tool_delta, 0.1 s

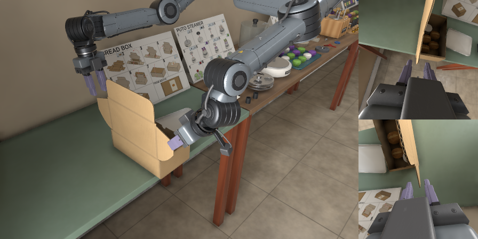R -274 489 911, 17 98 -11, -68 4 -74, 33. L 4 512 657, -45 76 46, 68 -4 74, 33. Camera 1520, 1 56 83, 100 -1 0

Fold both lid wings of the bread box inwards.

R500499517499500500500 L500501516501500500500
